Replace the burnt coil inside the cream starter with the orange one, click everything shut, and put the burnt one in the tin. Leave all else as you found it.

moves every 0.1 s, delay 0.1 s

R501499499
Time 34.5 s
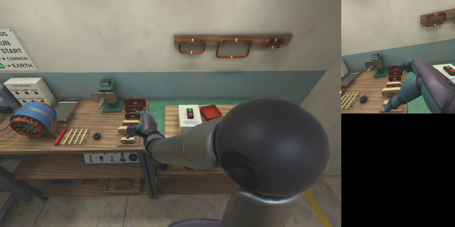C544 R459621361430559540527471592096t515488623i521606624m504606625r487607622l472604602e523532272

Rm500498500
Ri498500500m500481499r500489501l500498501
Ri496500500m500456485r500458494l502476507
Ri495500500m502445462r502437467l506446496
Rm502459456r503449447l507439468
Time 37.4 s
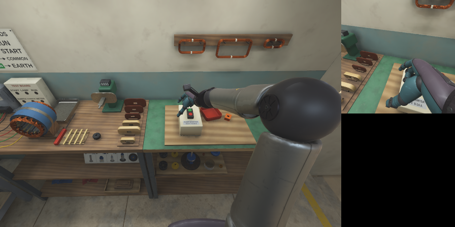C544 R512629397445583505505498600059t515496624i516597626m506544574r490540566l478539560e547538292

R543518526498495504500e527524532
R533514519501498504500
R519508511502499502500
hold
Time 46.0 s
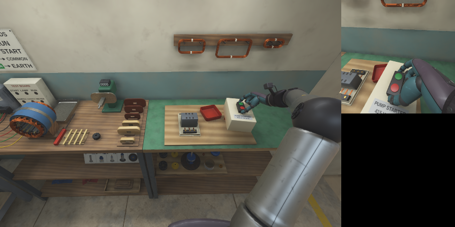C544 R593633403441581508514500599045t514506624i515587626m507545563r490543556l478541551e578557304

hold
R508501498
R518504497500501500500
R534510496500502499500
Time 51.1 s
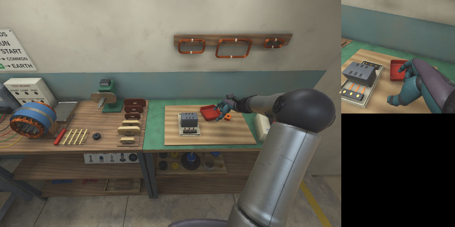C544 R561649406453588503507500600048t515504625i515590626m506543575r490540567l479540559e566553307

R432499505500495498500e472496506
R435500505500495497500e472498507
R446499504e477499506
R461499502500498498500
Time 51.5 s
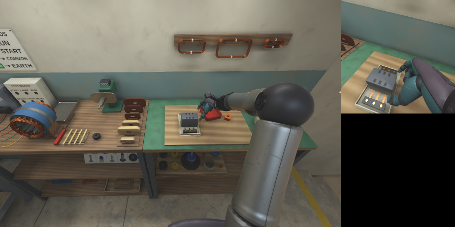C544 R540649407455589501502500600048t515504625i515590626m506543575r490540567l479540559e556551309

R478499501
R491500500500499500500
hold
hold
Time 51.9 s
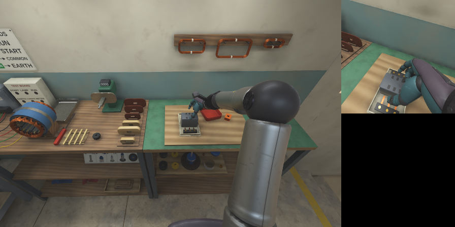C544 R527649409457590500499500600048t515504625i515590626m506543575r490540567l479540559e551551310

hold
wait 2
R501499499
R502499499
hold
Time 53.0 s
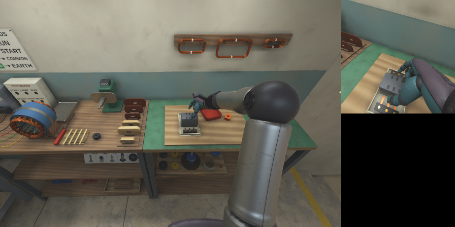C544 R528649409456590500499500600048t515504625i515590626m506543575r490540567l479540559e551551310

R500518504
R501522504
R501522503
R500518501
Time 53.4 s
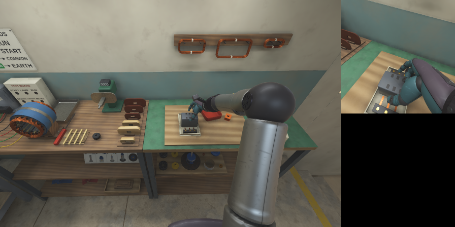C544 R528655410456590499499500600048t515504625i515590626m506543575r490540567l479540559e552554313

R500511500500501500500
hold
hold
Rt500504500i500495500
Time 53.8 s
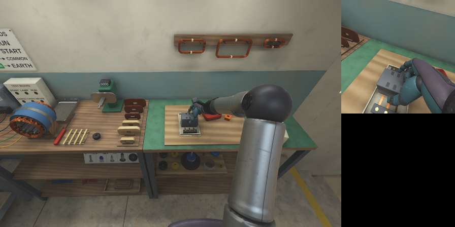C544 R528659411456590500500500600048t515504625i515590626m506543575r490540567l479540559e554557316

Rt500510500i500489500
hold
Rt500509500i500489500
Rt500509500i500501500
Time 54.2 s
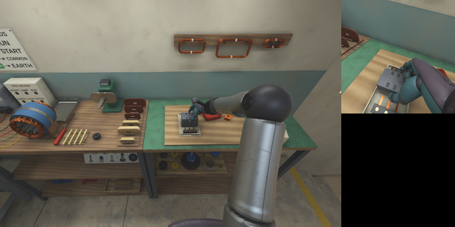C544 R528659411456590500500500600035t515512625i515581626m506543575r490540567l479540559e554557316

Rt501508499i501489499m500500498r500500498
Rt501520496i502477495m500500497r500500497l500500498
Rt502529493i503466491m500500497
Rm500500497r500500497l501500497
Rt503533491i505465490m500500497r500500497
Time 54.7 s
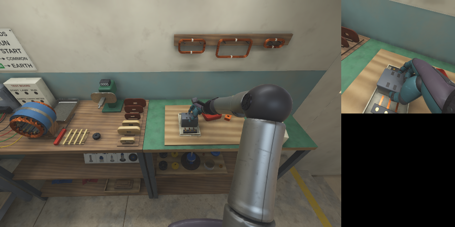C544 R527659411456590500500500600032t515514624i515579625m506544572r490540564l479540558e554557316

Rm500500497r500500497l501501498
Rm500500497r500500497l500500498
hold
Rt501532492i502465490m500500497r500500497l500500498
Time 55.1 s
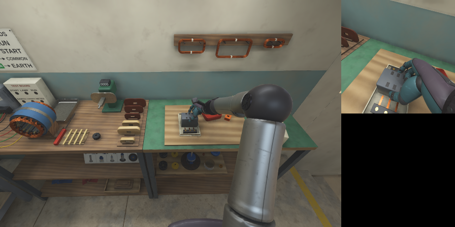C544 R528659411456590500500500600031t516515624i517579625m506544568r491540560l479540555e554557316

hold
Rm500500497l500501498
R500498499m500501497r499501498l500501498
hold
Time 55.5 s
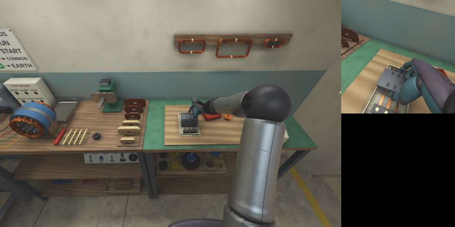C544 R527659411456590500500500600031t515515624i515579625m506544565r491540558l479541552e554557316

hold
R500496499r500502499l500501499
R500495499
R500493499
R500492498
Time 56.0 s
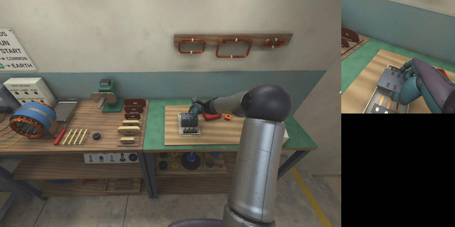C544 R527659411456590500500500600032t514515624i515579625m506545563r490542556l478542551e553556315

R500490498
R501492498
R501496499
R501497500e503501500
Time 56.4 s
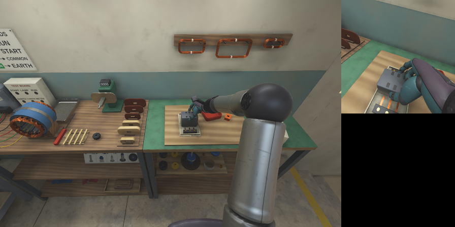C544 R527656411456590500500500600032t515515624i515579625m506545563r490542556l478542551e552555315

R501497499t504533491r500501500e504500500
Re503501500
hold
R500499499
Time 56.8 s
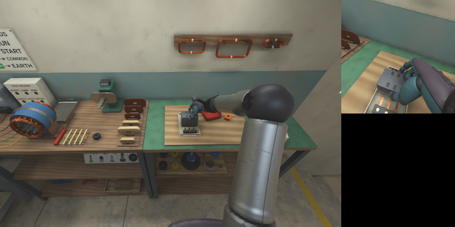C544 R527656411456590500500500600032t515515624i515579625m506545563r490543556l478542551e553555314

hold
R501497499t502531492i503467491
R501490499t502528493i503469492
R500481499t502527494i504471493
R500467499t501525495i504473494
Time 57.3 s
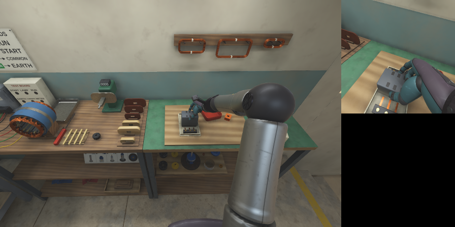C544 R527655411456590500500500600032t516515624i513579625m506545563r490543556l478542551e553555314

R501456498
R504448498t501524496i502474495
R510450496t501523496i503475495e492483480
R523463493
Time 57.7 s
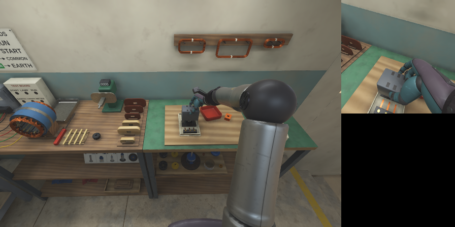C544 R528642411456590500500500600033t515514624i514579625m506545563r490543556l478542551e548549309

R537481489i503477496
R548502485
R554516484t501523496
R555526483
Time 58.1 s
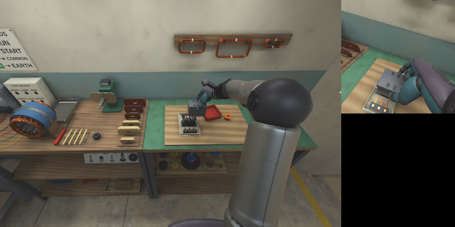C544 R538633408457590500500500600033t515513624i514578625m506545563r490543556l478542551e550546304

R553531484e533512505
R542535486e531514507
R531538490e528516509
R517538494e521517512
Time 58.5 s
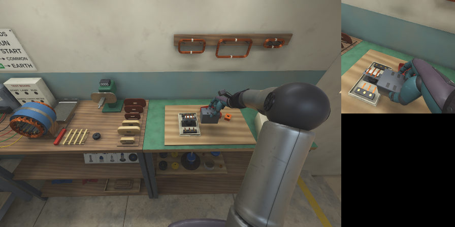C544 R554642403456590500500500600033t515513624i514578625m506545563r490543556l478542551e560549305

R507535497e516516512
R502527498e511513510
R500519498e508510507
R500514499
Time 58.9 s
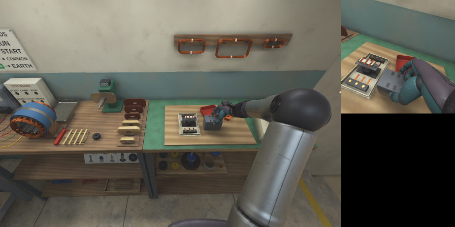C544 R560656401456590500500500600033t515513624i514578625m506545563r490543556l478542551e566555308

R499510499
R499507499t500523496i504477495
R500503499
hold
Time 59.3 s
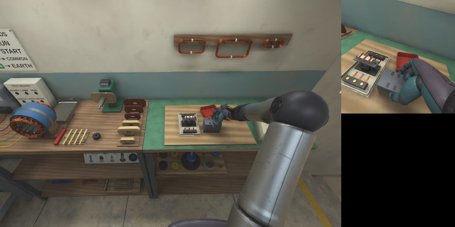C544 R560661401456590500500500600033t515514624i515578625m506545563r490543556l478542551e568557310

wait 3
R500500499
R501501499
hold
hold
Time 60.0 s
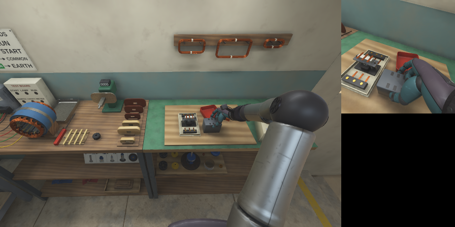C544 R560661401456590500500500600033t514514624i516578626m506545563r490543556l478542551e568557310

Rt502517498i501483497
R500500499t500506500i500494500
Rt500499500i500501500
Rt499497500i500503500
Rt499495500i500505500
Rt500490500i500510500m500499505r500498504l500498504
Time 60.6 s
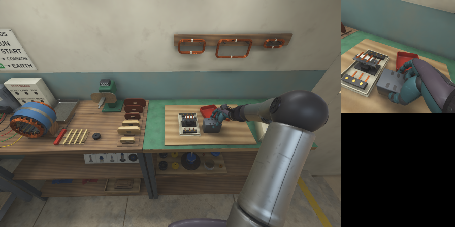C544 R560661401456590500500500600037t514511624i516581626m506545563r490543556l478542551e568557310

Rt500493500i499508500m500498507r500499503l500499503
Rt501497500i499504500m500498507r500498507l501498506
Rm500500506l500499503
Rm500501504r500500504l500500503
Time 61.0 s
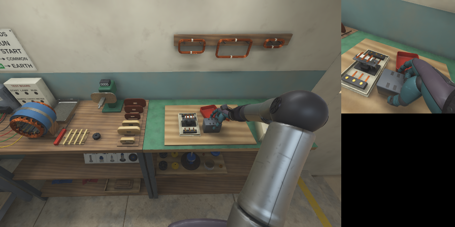C544 R560661401456590500500500600047t515504625i515590626m506542570r490541561l478540555e568557310

R500497499m500501503r500500502l500500502
R500490499r500500502
R499481499
R491473501500500499500r500500502l501500501
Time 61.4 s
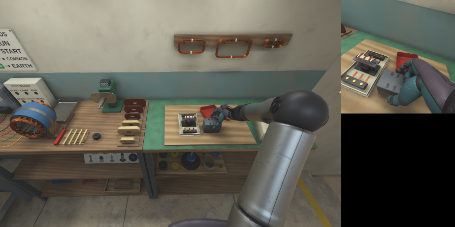C544 R560659401456590500500500600047t515504625i515589626m506543574r490541565l478540558e568556310

R480470504500500498500t500505500i500496500l501499502
R463478509500500496500t500511500i500490500
R448489513500499494500t500511500e468492503
R439498515500499493500t500510500i500490500e465497508
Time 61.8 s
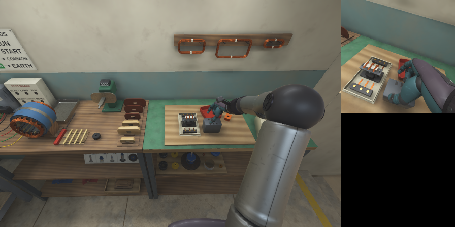C544 R552651403459591500500500600037t515511625i515583626m506543574r490541566l479539560e561552308

R438501515501500493500t500504500i500498500
R448501512501500494500t500504499i500494499r500500499l500501499
R462501509t500501500i500495500
R479500505500500498500t500503500i500495500
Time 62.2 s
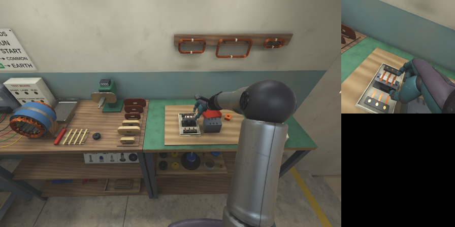C544 R533651408466594500499500600026t515518624i515576625m506543574r490541566l479539559e549550310

R492500501500500499500t500504500i500496500
Rt501513498i501487497m500500498r500500498l500500499
R501499499t500503499i500496499m500500501r500499500l500500501
Rt500498500i500503500m500500501
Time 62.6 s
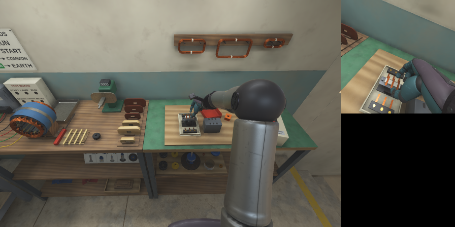C544 R529652409467595500499500600013t516526624i516566624m506543573r490541565l479540558e544551311

Ri499507501r500500501
Ri499504501
R500501500
R501505501
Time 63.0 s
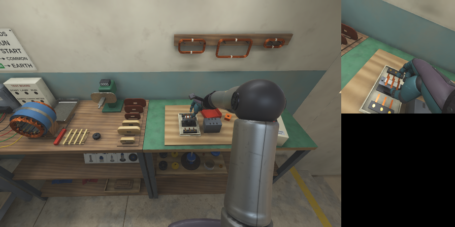C544 R529652410467595500499500600020t515522624i515572625m506543574r490540566l479540560e544551311

R501511502
R501517503
R500519503
R500518501
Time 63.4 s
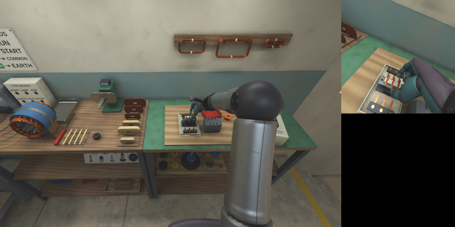C544 R529656411467595500499500600021t515522624i515572626m506543574r490540566l479540560e545553313

R501512500e508507506
hold
hold
hold
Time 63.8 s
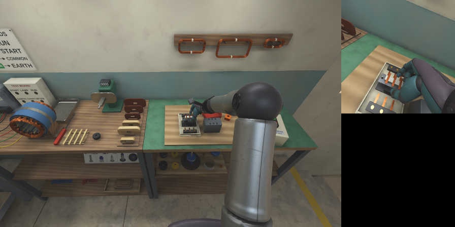C544 R529660411467595500499500600021t515522624i515572626m506543574r490540566l479540560e547555316

Rt500504501i500494500
hold
Rt500505500i500494500
Rt500506500i500494500
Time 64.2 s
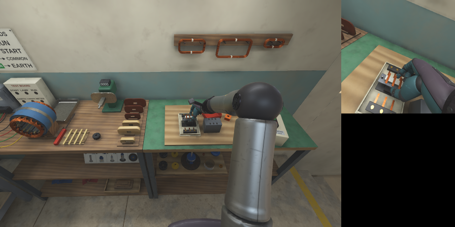C544 R529660411467595500499500600015t515525625i515567626m506543574r490540566l479540560e548555316

Rt500506500i501494500
Rt500505500i501494500
Rt500505500i501493500
Rt500506500i500493500
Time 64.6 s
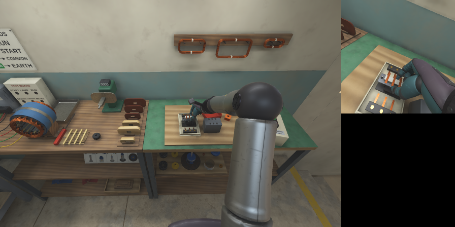C544 R529660411467595500499500600007t515530625i516561626m506543574r490540566l479540560e548555316

Rt500502499i500496499
Rt501506498i501493497m500500499l500500499
Rt501510497i502489496m500500497r500500497l500500497
Rt500507498i501492497
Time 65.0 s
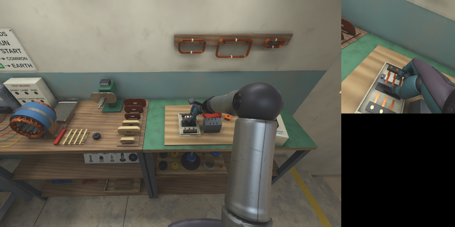C544 R529660411468595500499500600004t516532624i516559626m506544574r490540566l479540559e548555316

Rt499504499i501493498m500500497r500500497
Rm500500497r500500497l501501498
Rm500500497l501501498
Rm500500497r499501498l500500498
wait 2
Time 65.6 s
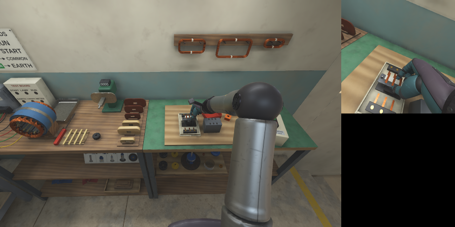C544 R529660411468595500499500600004t515533624i516560626m506544568r490541560l479540555e548555316

R500492499
R500484499
R499472497
R497466493m500500499r500501499l501501499
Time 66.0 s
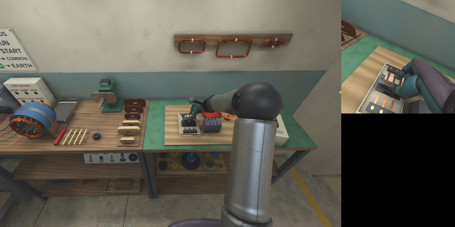C544 R529657411468595500499500600004t515533624i516560626m506544568r490541560l478540555e547554315

R492473484501501500500t500505498i502492497
R485487475t500507498i501491497m500500498r500501498l500501499e498483480
R479506465502502500500t500508498i501491497m500500497r500501498l500500498
R474518459t501510498i501490497r500501498l500501498
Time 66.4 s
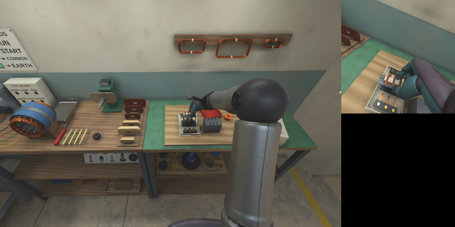C544 R526650406468595501500499600003t514533624i516558625m506544566r490542559l478541554e543548309

R474524456502502500500t501511497i502489496m500501498r500501498
R474525457502501500500i502488496m500501498l500501499
R475525457502502500500l500500499e568519501
R475524457r500500499e568528506
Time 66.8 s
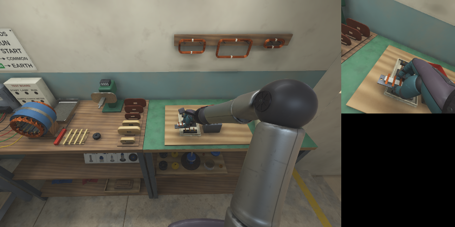C544 R517658392468595504502496600003t514533624i516558625m506545564r490543557l478542552e553547304

R476519462502501501500e552528508
R480513471503500501500e533523508
R486507481
R493503490501500501500
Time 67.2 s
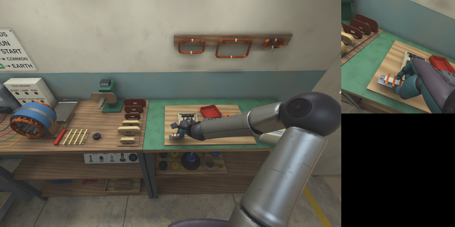C544 R509665380468594507504494600003t514533624i516558626m506545563r490543556l478542551e572555306

hold
hold
R500500500
R500503500500501500500
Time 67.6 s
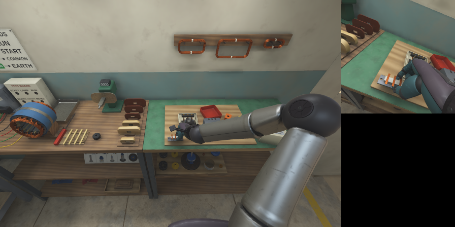C544 R507666378467594507504494600003t514533624i516558626m506545563r490543556l478542551e574557307

R500507500499502500500t503511497
R500512500499502501500
R499516500498502501500
R500515500
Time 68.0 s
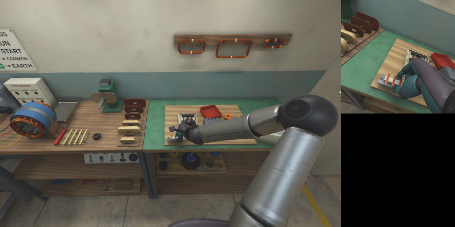C544 R507669379467594507506495600003t515533624i516558626m506545563r490543556l478542551e574559309

R500512499
R500507498
hold
hold
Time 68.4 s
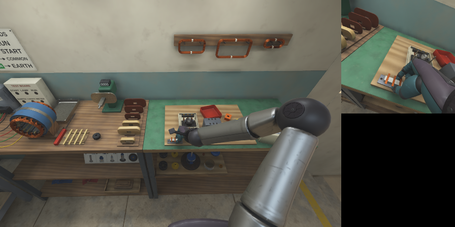C544 R507673379467594506507496600003t515533624i516558625m506545563r490543556l478542551e576564312

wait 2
Rt501505498i501494498
Rt500501500i500500501
Rt500498500i500502500
Rt500496500i499505500
Rt500490500i499512499m500500502r500499502l500499501
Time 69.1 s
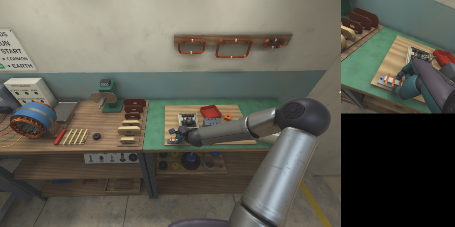C544 R507673379467594506507496600006t515531624i516559626m506545563r490543556l478542551e576564312

Rt500486500i499516499m500500504r500498504l500500503
Ri499511500m500500505r500499503l501498504
Rt500497500i500503500m500498508r500499506l501498506
Rt500502500m500499507
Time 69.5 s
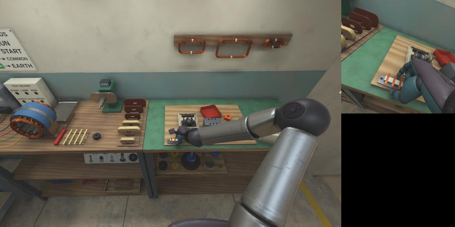C544 R507673379467594506507496600026t515518624i515574625m506545567r490541560l478540554e577564312

Rr500499505l501499504
Rt500502500m500500502r500500502
Rr500500502
R500495500m500500501
R500487500
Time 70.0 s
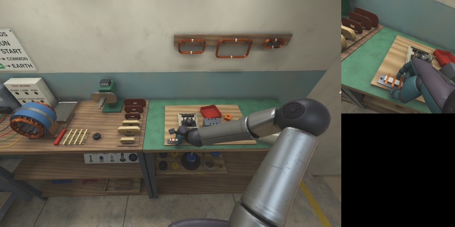C544 R507673379467594506507496600022t515521624i515573625m506543574r490540565l479539559e577564312

R503477503
R507468508e477466478
R513466517500499501500t500499500i500501500
R519471528499498501500
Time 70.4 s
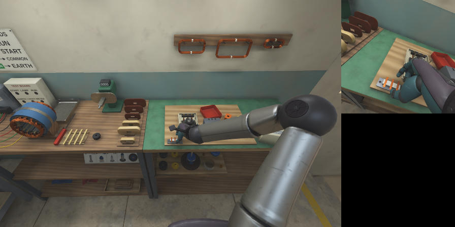C544 R508667380467594506507496600022t515521624i515573625m507543574r490540566l479539559e573558308

R524478537498497502500
R528481543499497502500e440482502
R529481545499497502500e446492508
R530483544499497502500e463504515
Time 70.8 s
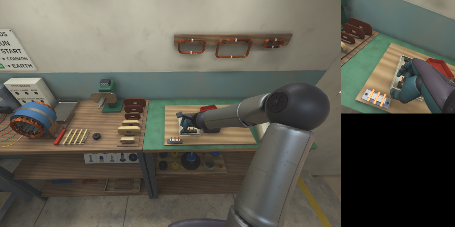C544 R515659391465593503504498600023t515520624i515573625m506544574r490540566l479539559e556548305

R531487543498496501500e479512520
R526496535
R519503524
R510506512
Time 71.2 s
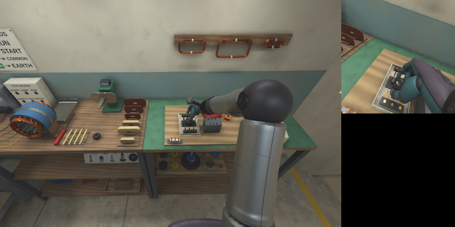C544 R525654406463593500499500600023t515520624i515574625m506544574r490540566l479539559e547550311

hold
hold
hold
R501504501
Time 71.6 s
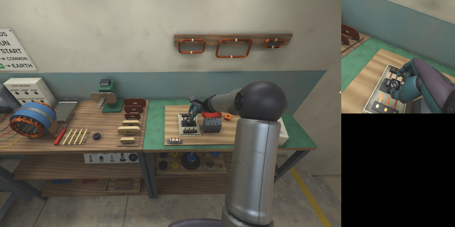C544 R527656409463593500499500600023t515520624i515574625m506544574r490540566l479539559e547553313

R501508503500500501500
R501515504
R501519504
R501519502
